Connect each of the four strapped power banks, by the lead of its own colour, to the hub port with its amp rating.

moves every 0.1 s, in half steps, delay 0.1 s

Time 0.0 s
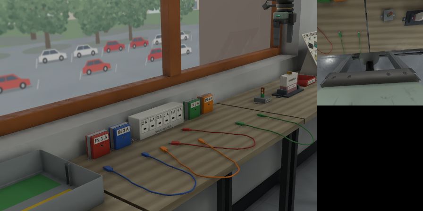C516 R629553648500600500568500574110e681467580

hold
B500504500
B500513500
B500526500
B500539500
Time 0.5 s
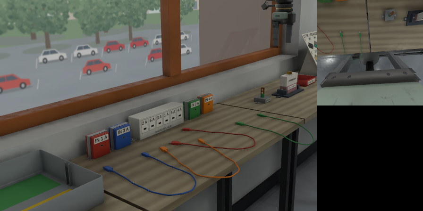C516 R627553646500600500568500574110e680467578

B500549500
B501556500
B501559500
B500561501
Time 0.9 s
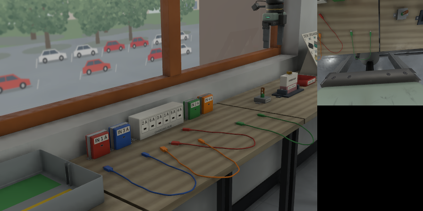C516 R611553629500600500568500574110e666467563

B500559501
B500554500
B500546500
B501537500
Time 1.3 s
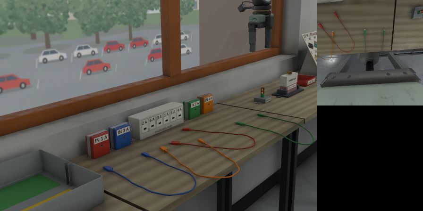C516 R594553610500600500568500574110e648467544

B501525500
B500512500
hold
hold
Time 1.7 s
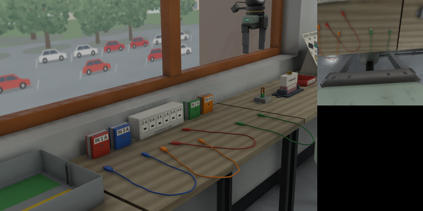C516 R587553603500600500567500574110e640467535

hold
hold
R498502498500500500493
R485518491504504502500
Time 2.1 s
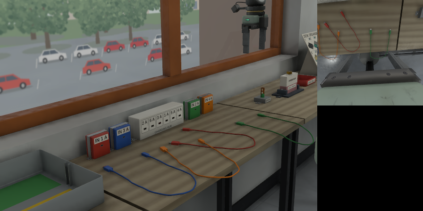C516 R587553604500600500568500574106e640467535

R469536480508506505487
R456552469510510507500
R446564464511512509486
R438570462513512511500
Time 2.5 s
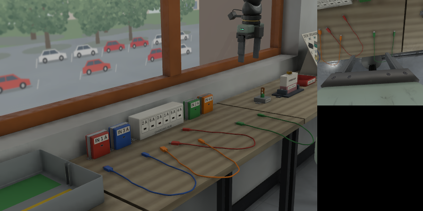C516 R580562598496600506572498569078e639467534

R439570460515514511487
R441570458515514511500
R439570458515514511487
R439572460513514511500
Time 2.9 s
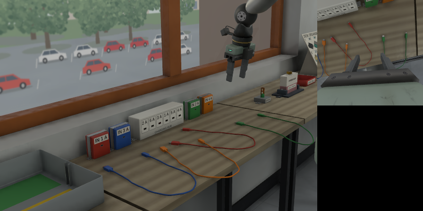C516 R566578589490598518579497561051e632468533

R441570460513514511487
R440570462515514511500
R441570460515512511493
R441570460513514509500
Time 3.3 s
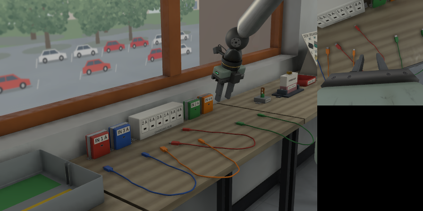C516 R553594580485594530585497552030e617473530

R441568460513514511500
R443566460513512511500
R446562464513512509500
R460548473512510507500
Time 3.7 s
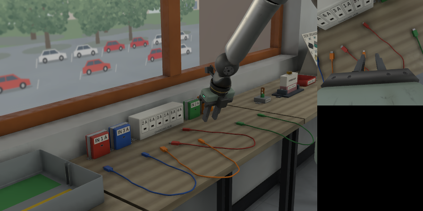C516 R540609572481589541590499543030e598485515

R473532482508506507500
R489514491
R496504498
hold
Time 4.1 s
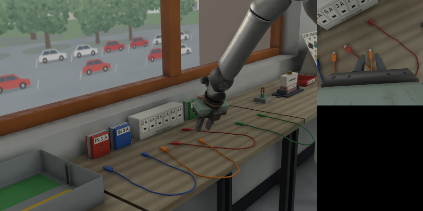C516 R535615568480586546592500540030e589494503

hold
R498520506500500500496
R495540514500500500494
R495544514
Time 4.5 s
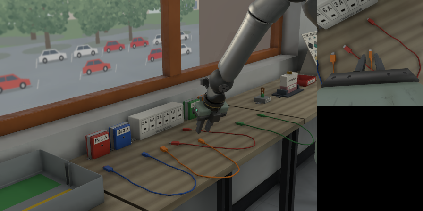C516 R534618569480586546592500540024e588495503

R497536510
R498530504
R500524502
R502512500
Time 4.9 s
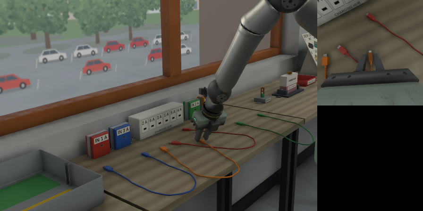C516 R533626571480586546592500540024e582502504

R500504500
hold
R500500500500500500476
hold
hold
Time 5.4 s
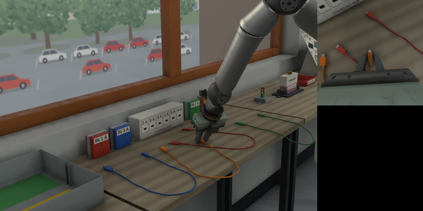C516 R534627571480586546592500540016e581503504

hold
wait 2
R502474502500498500500
R507446509500494500500
R518432533498494500500
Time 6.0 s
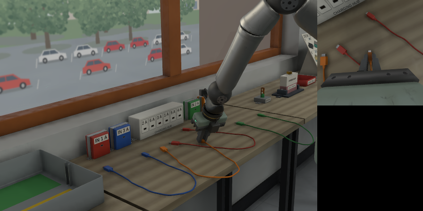C516 R534625571480586546592500540012e583501505

R526434562500492500500
R530452584500490500500
R534472594500488500500
R535488601500486500500
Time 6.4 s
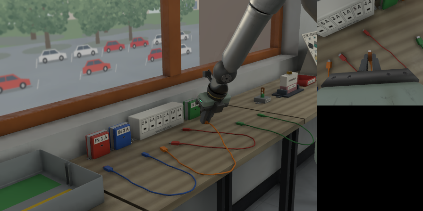C516 R539611583477587544589500546012e592490517

R537496601500486500500
R535500601500486500500
R535502601500484500500
R537502601500484500500
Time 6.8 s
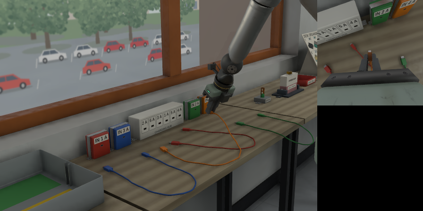C516 R547610606472587542583500556012e598486540

R537502603500486500500
R539504603500486500500
R539504603500486502500
R539504603500486502500
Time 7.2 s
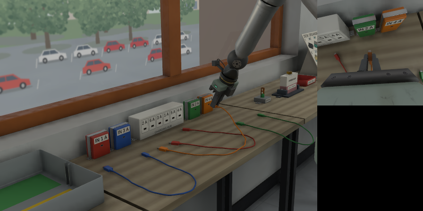C516 R554611628468587538576499565012e611488565

R536506599500488500500
R525522584500490500500
R508540563500494502500
R491536542
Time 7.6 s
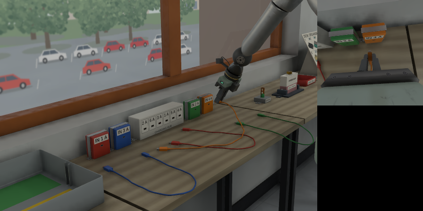C516 R561613649464587535569500572012e629496588

R484518523
R489506509
hold
hold
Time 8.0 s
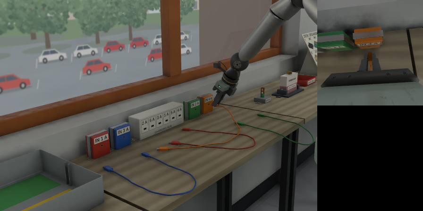C516 R559618656463586534568500573012e628503593

R500500500
R498500502
R494500506
R487500511
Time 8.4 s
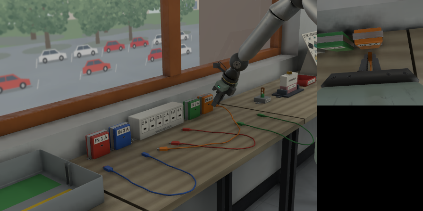C516 R559618656463586534569500573012e628503593

R485500515
R487500513
R489500511
R485500515
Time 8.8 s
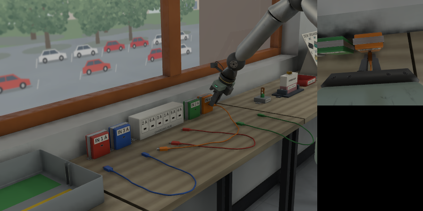C516 R557618658464587534569500573012e628505595

R483500517
R481500519
R483500515504498502500
R485500515
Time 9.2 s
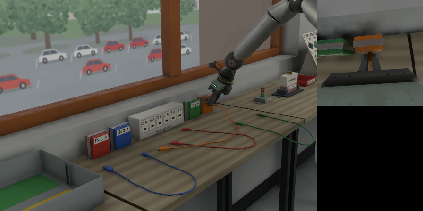C516 R556618659465588533568500573012e628507596

R493500508
R502500498
hold
R502498496
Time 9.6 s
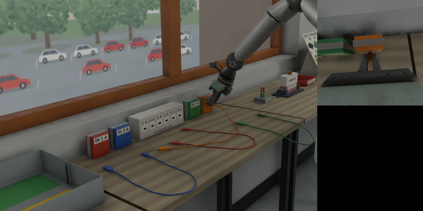C516 R556618659463586534568500573012e628506595

hold
hold
R500500500500500500500
hold
hold
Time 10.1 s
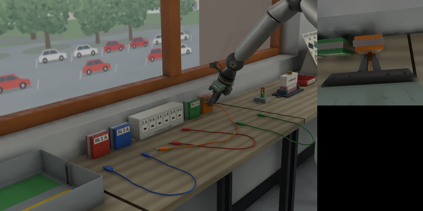C516 R556618659463586535568500573012e627506595

hold
R500500500500500500511
hold
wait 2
R500490494
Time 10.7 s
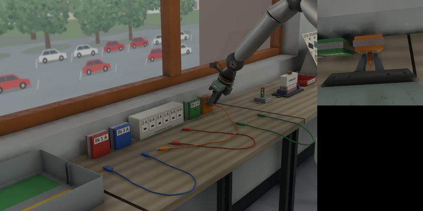C516 R556618659463586535568500573023e627506595

R501470484500498500500
R492458465500494500500
R472464436498488500500
R456476413498482500503
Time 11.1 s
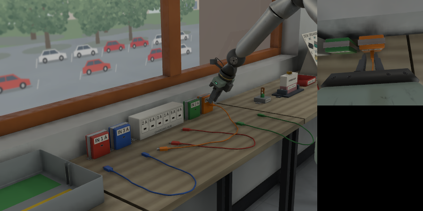C516 R555613655462586534567500575023e629501592

R448486406500476500500
R446494404500474500500
R446500404500476500500
R446500404500478498503
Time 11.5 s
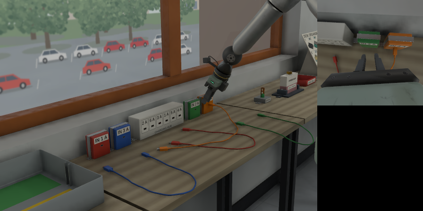C516 R544609635457586527553500585026e625495585

R446500404500478500500
R448500404500478500500
R448500404498476500500
R446500404498476500503
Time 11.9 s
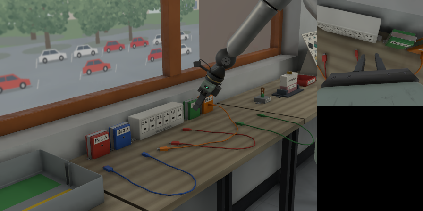C516 R533609613454586519538499593029e617493578

R448502404500478500500
R446500402500478500500
R448500404500478500500
R448502406500478500503e469510484
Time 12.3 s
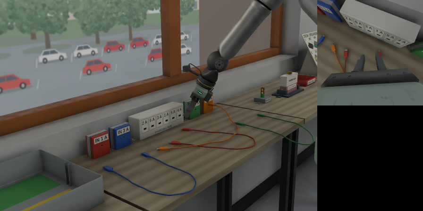C516 R521609591451587511521500598032e610493572

R448506402500476500500e467516488
R450512406500476500500e461518483
R450518410500478500500e455522479
R457522421498482500500
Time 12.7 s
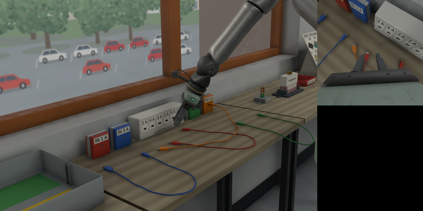C516 R509611570450587502503499600035e602495568

R470520442500488500500
R482514465500492500500
R491506483
hold
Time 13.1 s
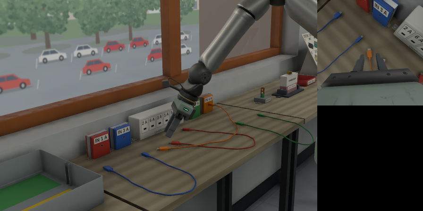C516 R502615556450587496492500600035e595499564

hold
hold
R492520501500500500496
R486540499500500500494
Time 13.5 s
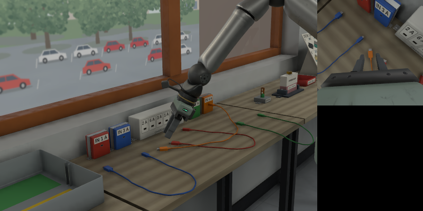C516 R502615556450587496492500600035e595500564

R486544499
R490536499
R494530500
R498524500
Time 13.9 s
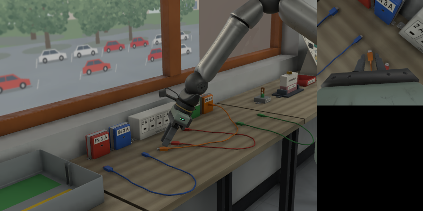C516 R499624556450587496492500600029e589505562

R500512500
hold
hold
R500500500500500500471
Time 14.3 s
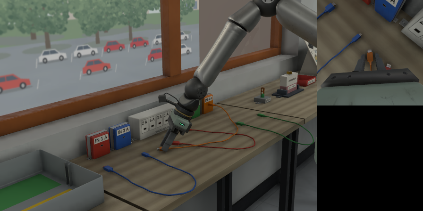C516 R499627556450587496492500600029e587507561

hold
hold
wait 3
R506476504500504500500
R511450513500508500500
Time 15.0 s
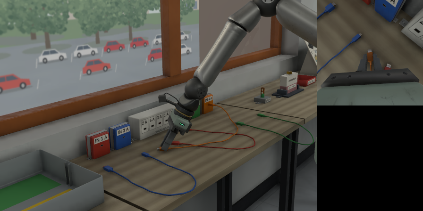C516 R499627556450587496492500600017e587507561

R522434534500514500500
R532436558500522500500
R537450571500526500500
R539470577500528500500
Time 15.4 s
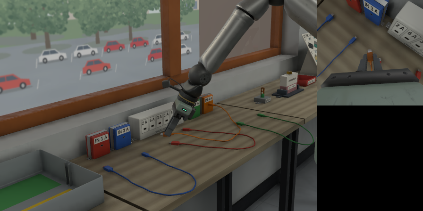C516 R504614564450587502504500600017e595497561

R539486581500532500500
R539494579500534500500
R541500581500536500500
R542502585500536498500
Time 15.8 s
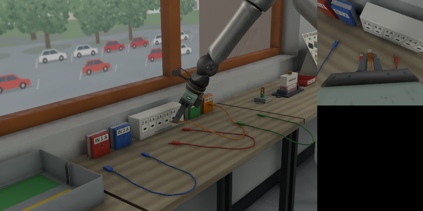C516 R512610581452587513527500596017e600492560

R544504587500536498500
R544504585500536500500
R543504581502536500500
R537508577502534500500
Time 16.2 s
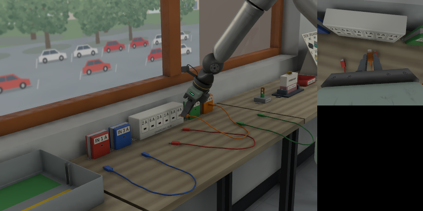C516 R522611600458587526553501585017e601491559

R520526561500524500500
R505542546500512500500
R492534532
R485516521
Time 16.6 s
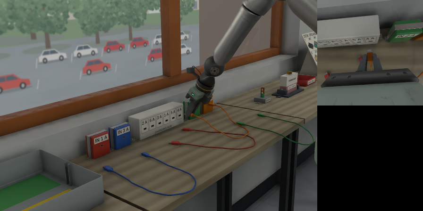C516 R527616614463587533568500574017e596496561

R489504511
R496502502500500500500
hold
hold
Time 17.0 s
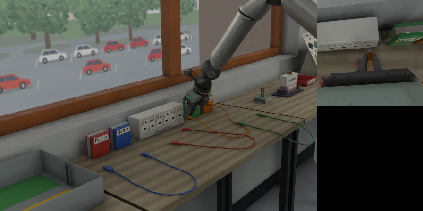C516 R525618617463587534568500574017e595499563

R489498507
R481498515
R483500515
R487500513
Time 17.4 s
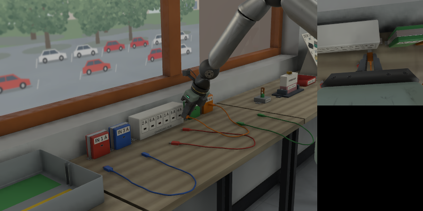C516 R523618619463587534568500574017e595500564

R485500513e503512518
R483500517
R479500519
R477500520
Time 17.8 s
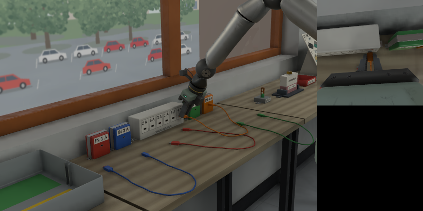C516 R521618620465588533568500573017e595502568

hold
hold
R492500505
R500500498
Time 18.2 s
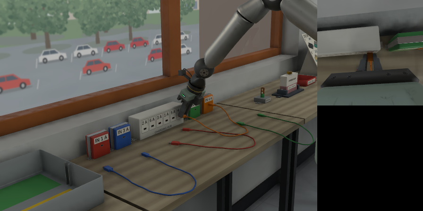C516 R520618621465588532568500573017e596503569

R502498496
hold
hold
R500500500
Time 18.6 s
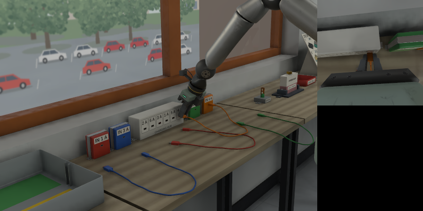C516 R520618621463587534568500573017e595502567

hold
hold
hold
R500500500500500500511
hold
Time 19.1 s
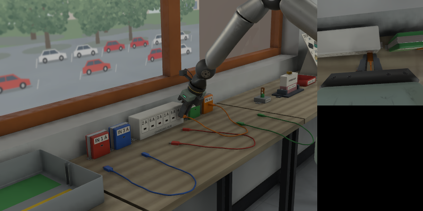C516 R520618621463587534568500573017e595502567

hold
hold
R500492496
R503470484500498500500
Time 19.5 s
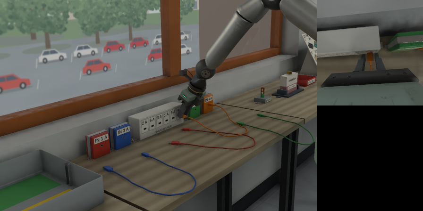C516 R520618621463587534568500573028e595502567

R503458460500494500500
R495464429500488500503
R484476407500480500505
R483486397500476498500
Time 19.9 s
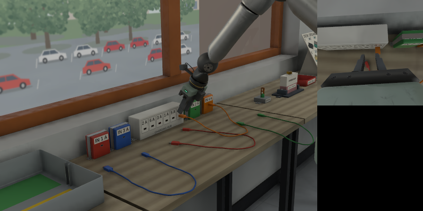C516 R519610609461587531562500578033e598496562

R483496395500476498500
R481504393500476500500
R483512395500476500500
R483520401500478500500
